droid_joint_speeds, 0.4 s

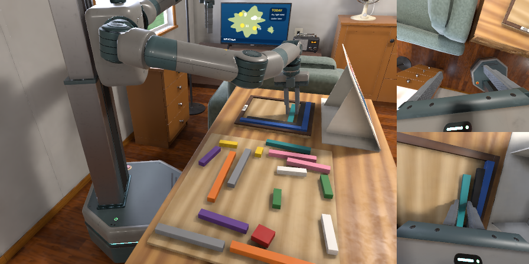R joints 81 22 -87 77 -107 86 -9, 734 -135 35, 13 -6 -99, 89 -44 15, 26. L joints 107 68 -78 125 112 -108 62, 433 361 293, 0 0 -100, 0 -100 0, 128. Torso joints 581. Base. Camera 276 -1203 595, 5 86 -51, 100 -7 -3

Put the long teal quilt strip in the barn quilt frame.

[0.01, 0.02, -0.05, 0.05, -0.16, -0.06, 0.06, 0.80, 0.00, 0.00, 0.00, 0.00, 0.00, 0.00, 0.00, 0.00, 0.000, 0.000, 0.000, 0.000]
